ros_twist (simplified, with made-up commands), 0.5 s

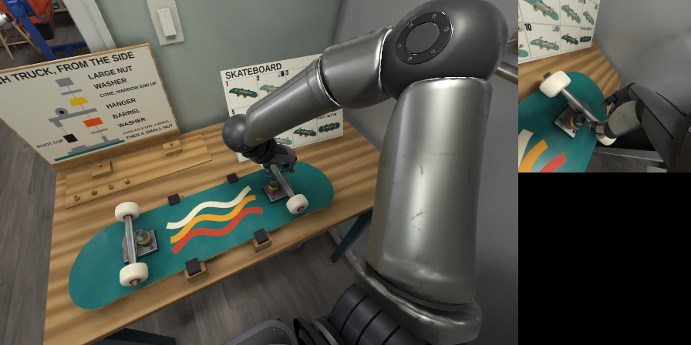R 436 -234 164, 0 1 -100, -2 -100 -1, 18, tips 13 18 104, 13 61 105, 5 36 62, -8 34 55. Base. Head -25 52. Camera 119 -33 636, 56 -26 -79, -42 -91 0

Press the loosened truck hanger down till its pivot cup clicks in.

twist: {linear: {x: -0.015, y: -0.038, z: -0.006}, angular: {x: 0.00, y: 0.00, z: -1.18}}
gripper: {position: 0.018}
thumb: {thumb_x: 0.000, thumb_y: 0.000, thumb_z: 0.000}
index: {index_x: 0.000, index_y: 0.000, index_z: 0.000}
middle: {middle_x: 0.000, middle_y: 0.000, middle_z: 0.000}
ring: {ring_x: 0.000, ring_y: 0.000, ring_z: 0.000}
cmd_vel: {linear: {x: 0.000, y: 0.000}, angular: {z: 0.000}}
head: {pan: 0.00, tilt: 0.00}
